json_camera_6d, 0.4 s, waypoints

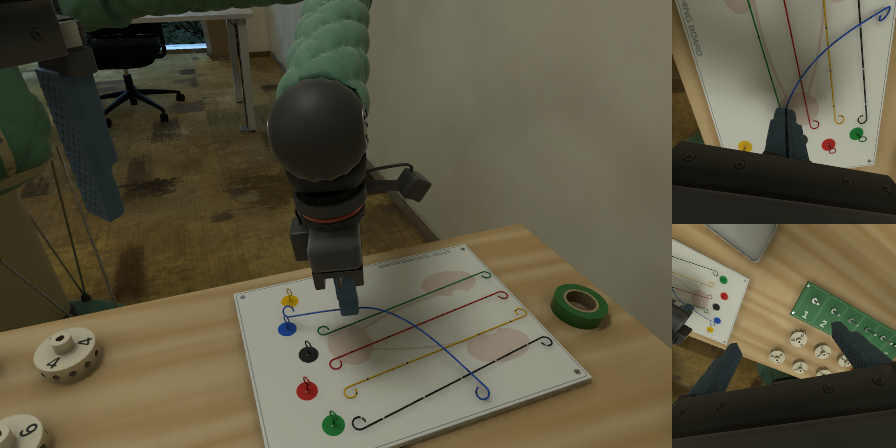R -154 13 183, -1 82 57, -52 48 -71, 110. L 14 89 495, 14 82 56, -1 57 -82, 1. Camera 407, 1 -82 -57
{"right": {"position": [-0.154, 0.013, 0.183], "rotation": [0.856, 0.304, -0.418, -0.517, 0.481, -0.708], "gripper": 0.110}, "left": {"position": [0.014, 0.089, 0.495], "rotation": [0.990, -0.111, -0.089, -0.011, 0.568, -0.823], "gripper": 0.001}}

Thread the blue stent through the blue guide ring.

{"right": {"position": [-0.154, 0.013, 0.183], "rotation": [0.856, 0.304, -0.419, -0.518, 0.480, -0.708], "gripper": 0.110}, "left": {"position": [0.007, 0.083, 0.520], "rotation": [0.914, -0.251, 0.318, 0.405, 0.524, -0.749], "gripper": 0.004}}
